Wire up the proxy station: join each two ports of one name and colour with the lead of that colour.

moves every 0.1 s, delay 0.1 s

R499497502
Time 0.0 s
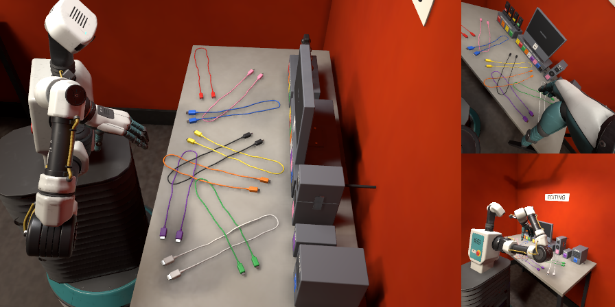C547 R430694443500600500597500525096t515488623i521606624m504606625r487607622l472604602e404696377

Rm500498500
Ri498500500m500481499r500489501l500498501
Ri496500500m500456485r500458494l502476507
Ri495500500m502446462r502437467l506446496
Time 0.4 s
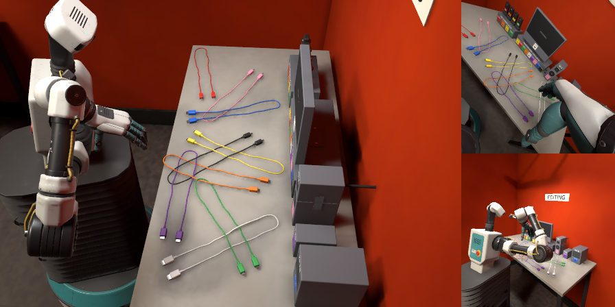C547 R430694443500600500597500525096t515488623i520606624m504593625r487598622l472602604e404696377

Rm502460457r503451448l507440468
Ri498500500m502484470l505463455
Rl501490466
Rm500499494l500500486
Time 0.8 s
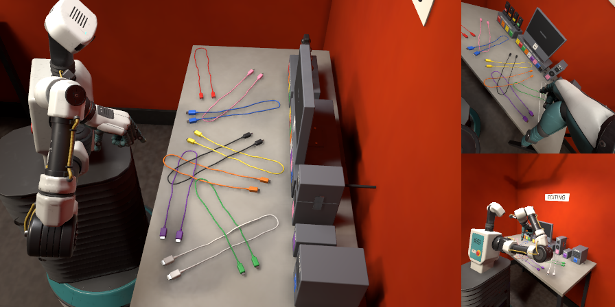C547 R430694443500600500597500525071t515488623i516605624m506544580r490540572l479537570e404696377

Rm500500496r500500495l500501494
R499496503m500500497e504500500
R498491503r500500498e504496500
R497485502500500499500r500500499e505489500
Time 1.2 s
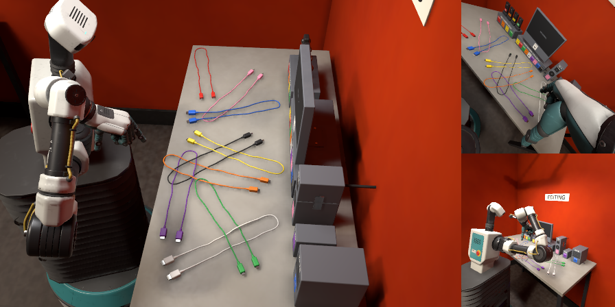C547 R430693443500600500597500525072t515488623i515606624m506544575r490540567l479539560e404696377

R497478502e504483500
R498474502e496476499
R498469503e480468497
R499470503e483469498
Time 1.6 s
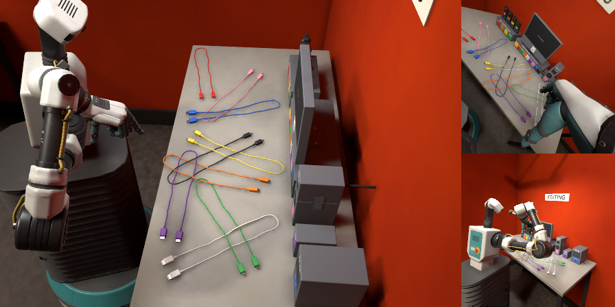C547 R429685443501600500597499525072t515488623i515606624m506544575r490540566l479539560e401688377

R499473503e495475499
R500476503e504480499
R501478503e508482499
R501477503e504480499
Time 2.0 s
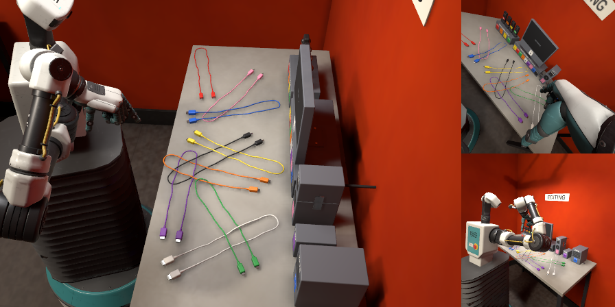C547 R429675443501600500597499525072t515488623i515606624m506544575r490540566l479539560e394676376

R500476503e500478499
R500476503e502479499
R500476503e504480499
R501476503e503480499
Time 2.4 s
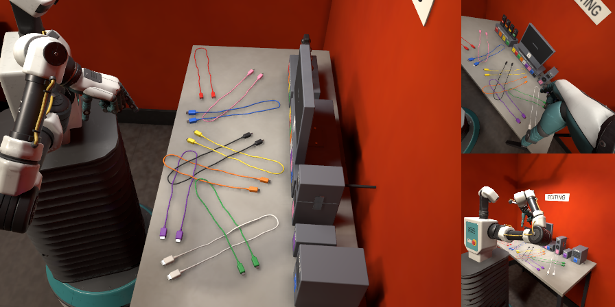C547 R429666443501600500597499525072t515488623i515606624m506544575r490540566l479539560e392666375

R501476503e501479499
R501476503e498477499
R501476503e500479499
R500478503e503481499
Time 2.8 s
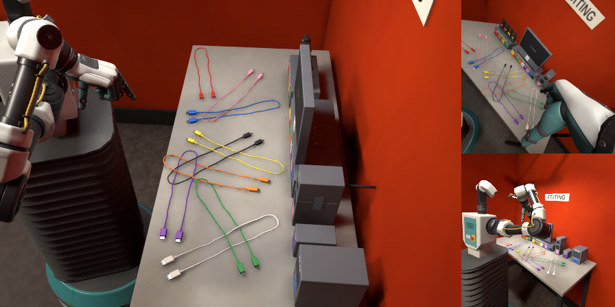C547 R429657443501600500597499525072t515488623i515606624m506544575r490540566l479539560e390656375

R501479503e506483499
R502479503e505482499
R502480504e508484500
R501483504500500501500e522492500
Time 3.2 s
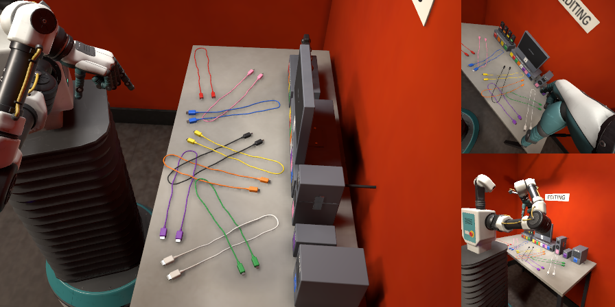C547 R430649443501600500597499525072t515488623i515606624m506544575r490540566l479539560e389647375

R501489503e527500501
Re519504501
R502498503e507504501
Re502502500
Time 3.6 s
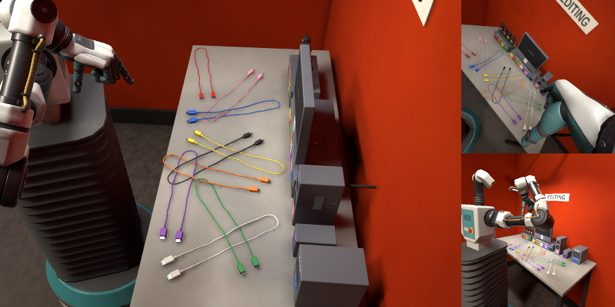C547 R430647443500600500597500525072t515488623i515606624m506544575r490540566l479539560e395644375

hold
hold
hold
hold
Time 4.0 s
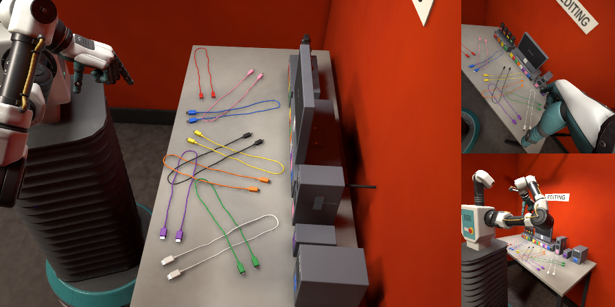C547 R430647443500600500597500525072t515488623i515606624m506544575r490540566l479539560e394644375

R501497505501500500500
R500498507502500501500
R500499510504500503500
R500499513506500505500
R501499515508499506500
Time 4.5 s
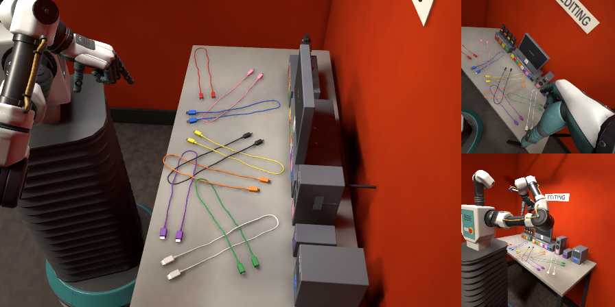C547 R430647444498600503597501525072t515488623i515606624m506544575r490540566l479539560e395645375

R500499517509500507500
R500499520510500508500
R498499522512500510500
R497499524514500511500
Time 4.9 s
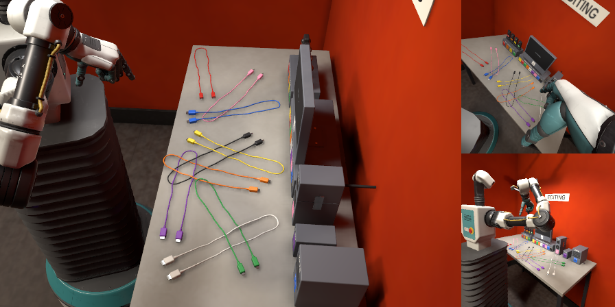C547 R429648450489598515596507525072t515488623i515606624m506544575r490540566l479539560e398646375

R497498525515501514500
R497497526516502516500
R495495527517502519500
R495493528518502521500
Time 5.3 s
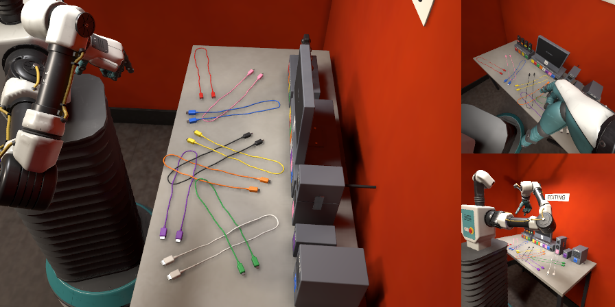C547 R427648460472589536594519527072t515488623i515606624m506544575r490540566l479539560e407652378

R495491528518503524500
R494489527518503526500
R494486526518504530500
R496484524518504533500e518527512
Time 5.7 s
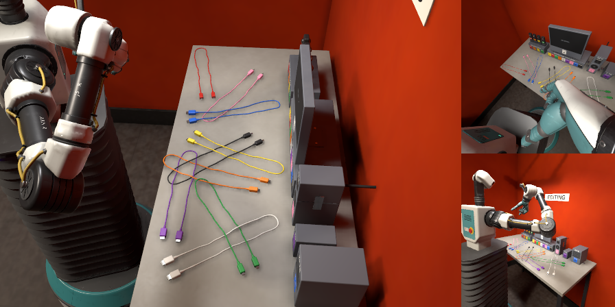C547 R424645470448564557586541531072t515488623i515606624m506544575r490540566l479539560e415659381

R498482521517504536500e519531515
R501480519516503539500
R505479516515503542500e512534516
R509478513514502545500e507533515
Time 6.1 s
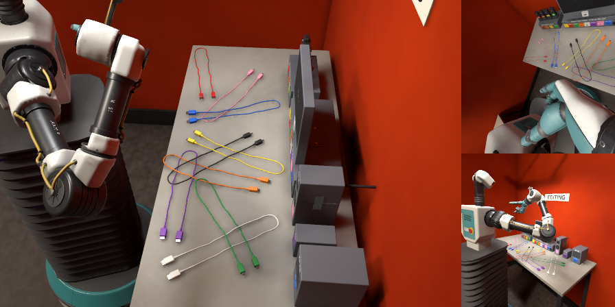C547 R422637478431517571559569541072t515488623i515606624m506544575r490540566l479539560e422672386

R513478509512501547500
R518479506511499550500
R524482502510497553500
R529487499509495555500
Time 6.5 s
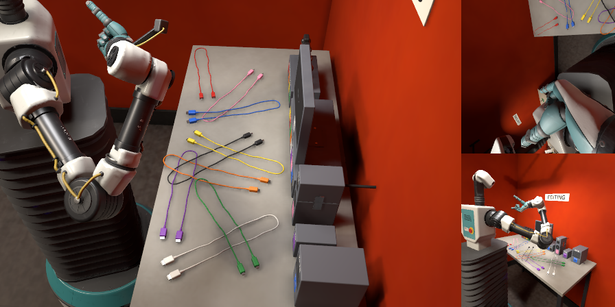C547 R427626481440459569507583555072t515488623i515606624m506544575r490540566l479539560e426687394

R534492496508492557500
R539498493508489558500
R543505491508486559500
R545513490509482559500
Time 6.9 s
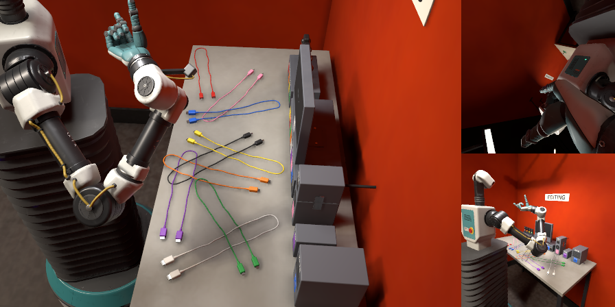C547 R442622478484420557443555561072t515488623i515606624m506544575r490540566l479539560e422704403

R546522489510479558500
R547531488512477558500
R548539488514476558500
R550547490516476560500
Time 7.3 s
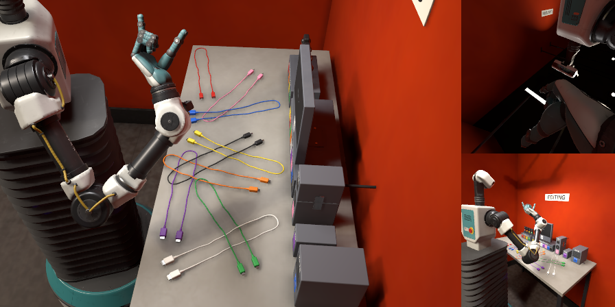C547 R464631473538422549411482541072t515488623i515606624m506544575r490540566l479539560e412720414

R551551493515479558500
R548548497512485552500
R543544500508491545500
R537541501504495540500
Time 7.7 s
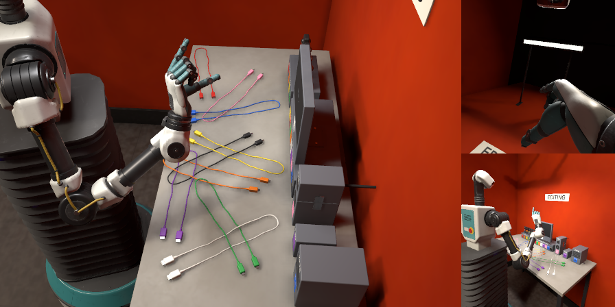C547 R486652469574458553447416507072t515488623i515606624m506544575r490540566l479539560e398729422

R532541502502497537500
R528542502501498535500
R524543503501500533500
R522542502500502531500
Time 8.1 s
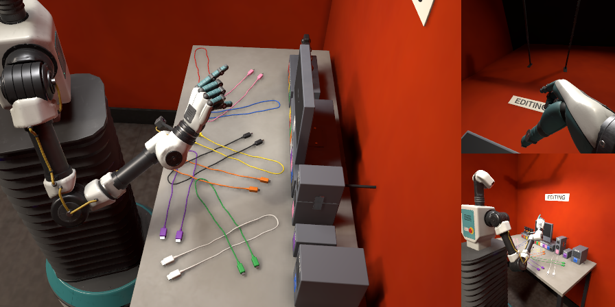C547 R500672469582498557498400499072t515488623i515606624m506544575r490540566l479539560e393730422

R520540502500504530500
R518538500500505528500
R515535498500507526500
R512534495500508525500
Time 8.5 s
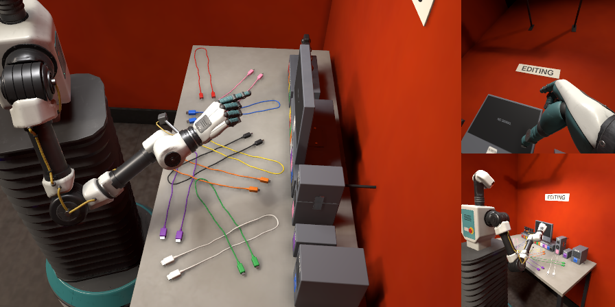C547 R508690468578531554539408497072t515488623i515606624m506544575r490540566l479539560e392731424

R509532493500509524500
R506531491500510522500
R504530491500510521500
R501529490501511521500
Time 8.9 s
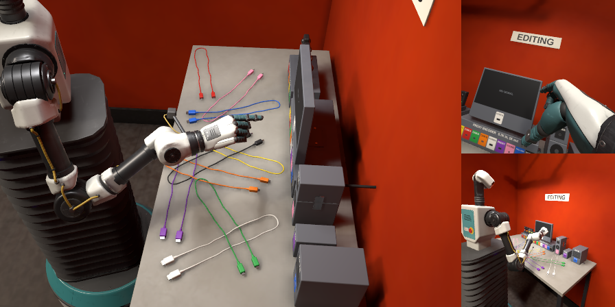C547 R512705465569556546566426489072t515488623i515606624m506544575r490540566l479539560e393733428

R499526490501511520500
R496525490502511519500
R494523491502511518500
R493522491501511517500
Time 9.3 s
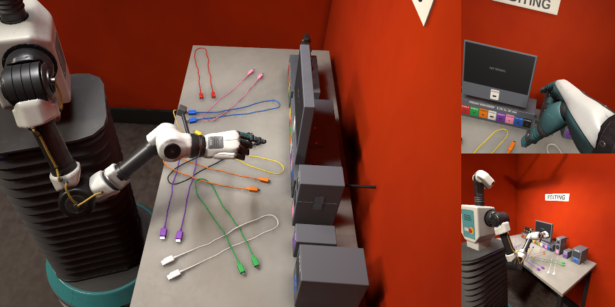C547 R511717460557572538582448476072t515488623i515606624m506544575r490540566l479539560e394734433

R492520491501510516500
R490518491501510515500
R489516492502510514500
R489514493502510513500
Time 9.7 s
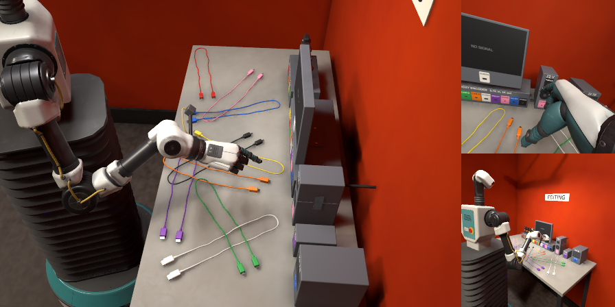C547 R507727456545583533587468463072t515488623i515606624m506544575r490540566l479539560e395735436

R489512494501509512500
R489511494501509511500
R489510495501508510500
R489508496501507509500
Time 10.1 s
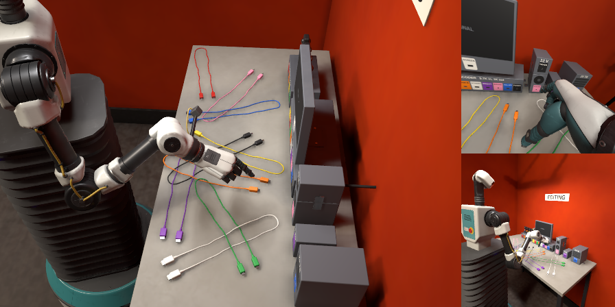C547 R503733453534589530585484450072t515488623i515606624m506544575r490540566l479539560e396735439

R490506497500507508500
R491505497500506507500
R492504498500505506500
R493503498501504505500
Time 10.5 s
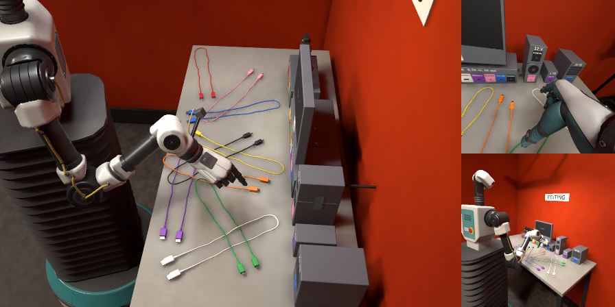C547 R498737451526592528581494442072t515488623i515606624m506544575r490540566l479539560e397736442

R495502499501503504500
R496501500500502503500
R497500500500502502500
hold
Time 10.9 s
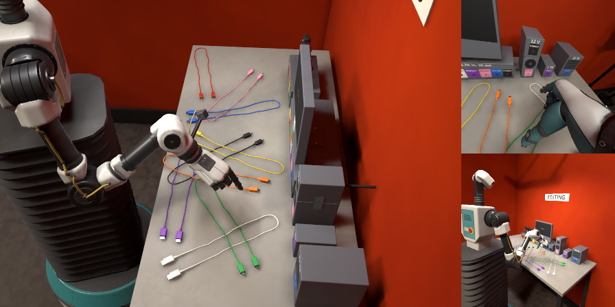C547 R496738450522593528579500438072t515488623i515606624m506544575r490540566l479539560e398736442

R499499501
hold
hold
hold
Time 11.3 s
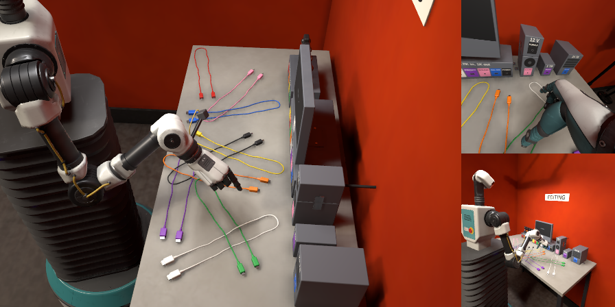C547 R496739450522594528578500437072t515488623i515606624m506544575r490540566l479539560e398736443

hold
hold
R499497501
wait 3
R501505495501503498500t500506502i500494502
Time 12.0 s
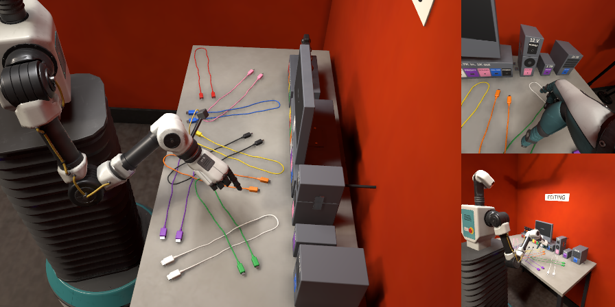C547 R496738450522594528578500438072t515488623i515606624m506544575r490540566l479539560e398736443

R502511489503507497500t500512502i500489502
R502518484505511495500t500511501i500488501
R503519482507515493500t500511500i500489500
R502520482507516492500t500509499i500490499
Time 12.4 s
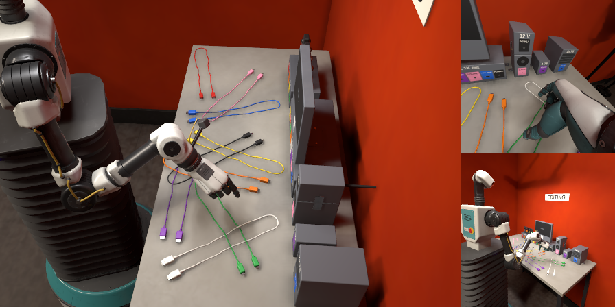C547 R497744445530591529571500429054t515500625i515593626m506544575r490540566l479539560e394736438

R503518483506515491500t500510500i500489500
R503518484505513492500t500512500i500488500
R503516486504510494500t500511500i500488500
R501509492t500510500i500488500
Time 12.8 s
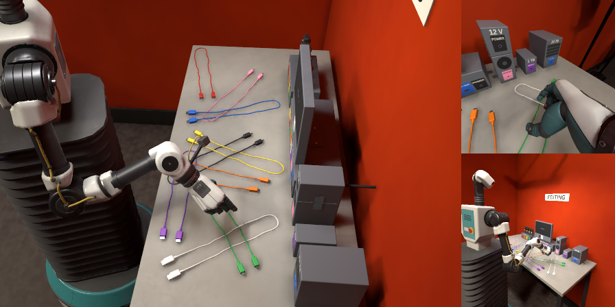C547 R499752438545584530555500416033t515513625i515578626m506544575r490540566l479539560e387735433

R500503497500502499500t500509500i500495500
Rt500501500
Rt500503499i500493499m500500499r500501499l500500499
Rt500504500i500498500m500500499r500501500
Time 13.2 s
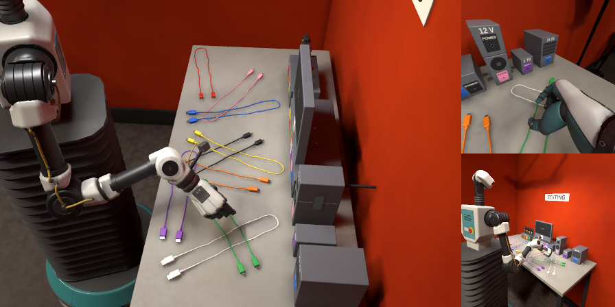C547 R499753436548583529552499415022t515521625i516571626m506544574r490540566l479539560e386735432

Rt500506499i500495499
Rt500501500i500501500m500500501 B502504500
Rt499500500l501500501 B507513501
R500498503i499502500 B512523501
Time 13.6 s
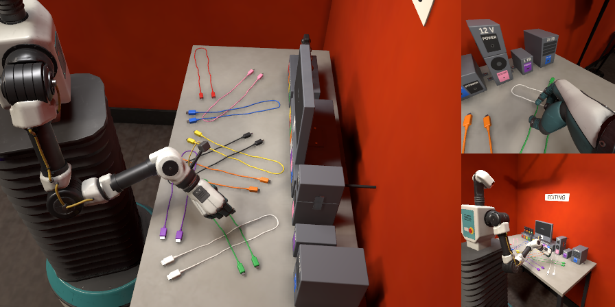C547 R499753437548583529552500415015t515525624i516567625m506544574r490541566l478539559e386735433

Ri499501500 B517533502
B522542502
Rt501500500 B525550503
B528555503
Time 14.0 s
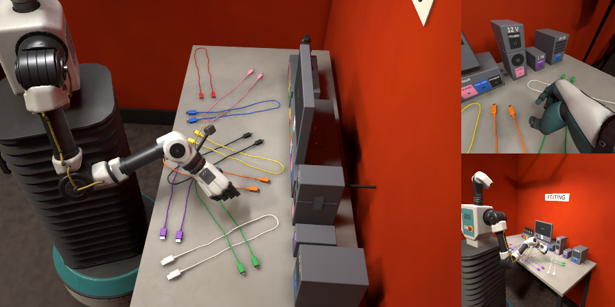C547 R504753455548583529553499415017t514524624i515569625m506544575r490541566l479539560e390735449

B529557503
B530557503
B529557503
B527553503
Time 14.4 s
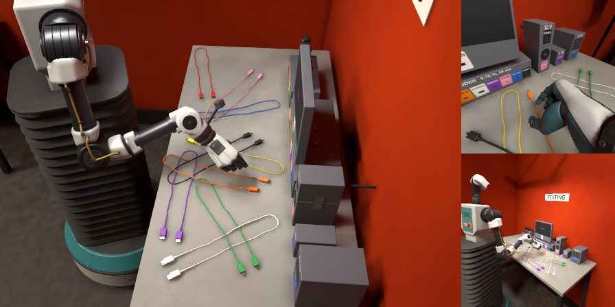C547 R510753484547583529554499416017t515524624i515569625m506544575r490541566l479539560e396735475

B525548502
B522541502
B517534502
B512524501
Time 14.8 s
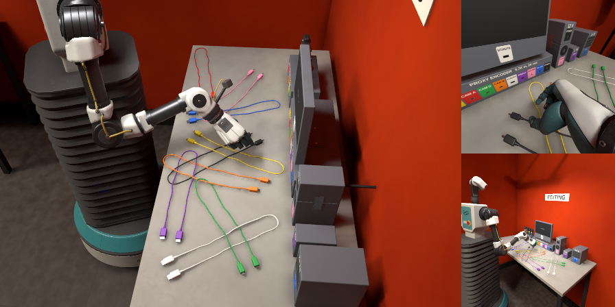C547 R516753508547583530554499416017t515524624i515569625m506544575r490541566l479539560e402735498

B507513501
hold
hold
hold
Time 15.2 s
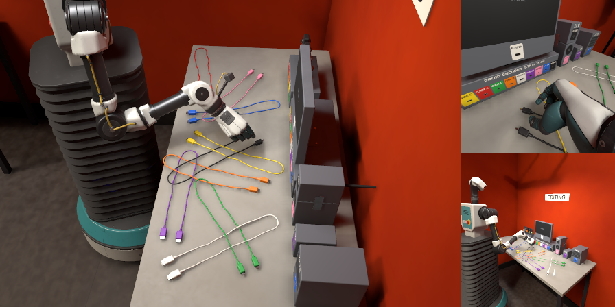C547 R517753513547583530554499416017t515524624i515569625m506544575r490541566l479539560e404735506

hold
hold
hold
hold
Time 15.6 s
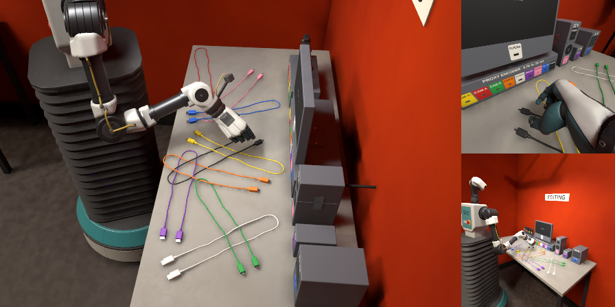C547 R517753513547583530554499416017t515524624i515569625m506544575r490541566l479539560e404735506

hold
hold
R502506499t500502500i500498500
R505514499t500508499i501493499m500500498r500500498l500500498
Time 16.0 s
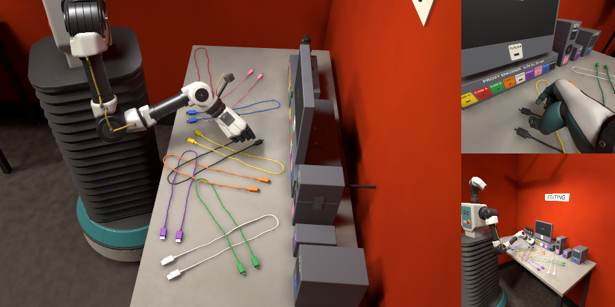C547 R517753513547583530555499416017t515524624i515569625m506544575r490541566l479539560e404735506

R507519499501500500500t500503500i500497500m500500499r500499500l500500499
R506519499t500498500i500502500m500500501
R504515500m500500501r500500501l500500501
R502510502
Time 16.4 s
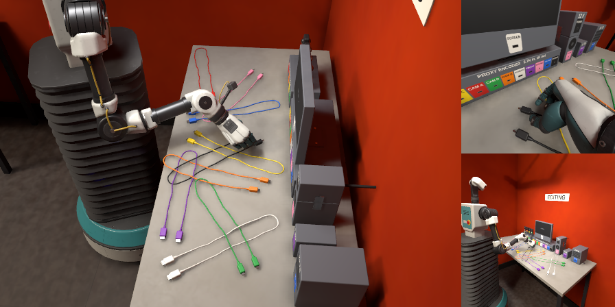C547 R520761512547583531555500416013t515527624i515567625m506543574r490540566l479539559e404735507

R504504504
R507501506
R509499507
R509499507
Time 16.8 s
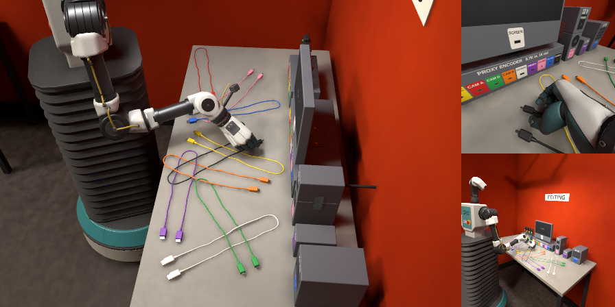C547 R522764513547583531555500416016t515525624i515568625m506544574r490540566l479539560e406736509

hold
hold
R499499501
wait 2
R500499501
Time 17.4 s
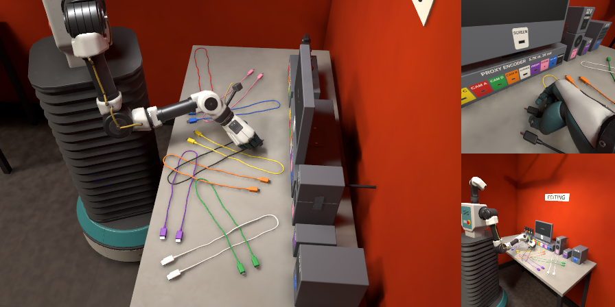C547 R524764515547583531555500416016t515525624i515568625m506544574r490540566l479539560e408736512

R500500500
R500501500
R499502500
R499502501
R499502501
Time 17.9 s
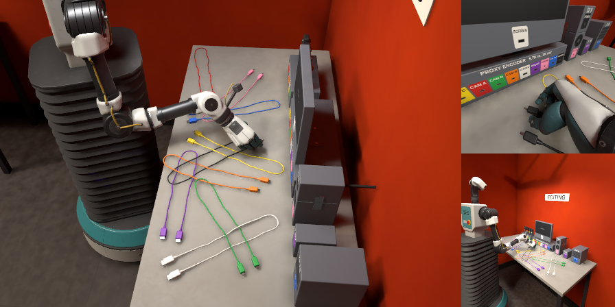C547 R524765514547583531555500416016t515525624i515568625m506544574r490540566l479539560e408736511

R500501501
R500502501
R500501501
R499501501
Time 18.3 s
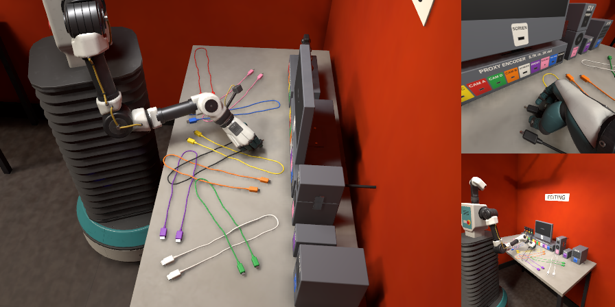C547 R524766515547583531555500416016t515525624i515568625m506544574r490540566l479539560e408736512

R499501501
R499502500
R500498501
R500498501t498500501
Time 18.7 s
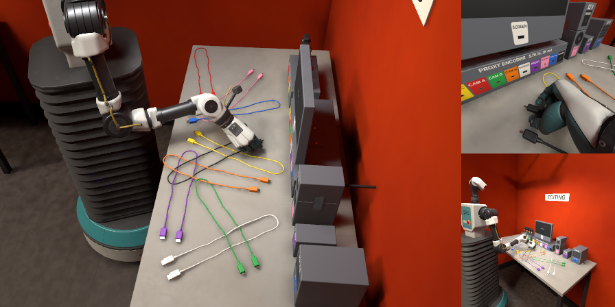C547 R524767515547583531555500416015t516525624i516568625m506544574r490540566l479539560e407736512

hold
Rt499500500
hold
hold
R501500500t500505500i500497501
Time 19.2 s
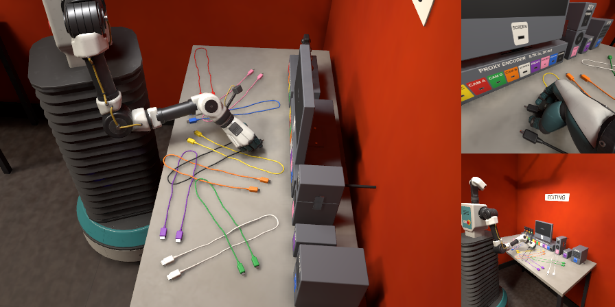C547 R524766515547583531555500416015t515525624i516568625m506544574r490540566l479539560e408736512

R502500500
Ri500496500
R501501501t499505500i500493500
Rt499505500
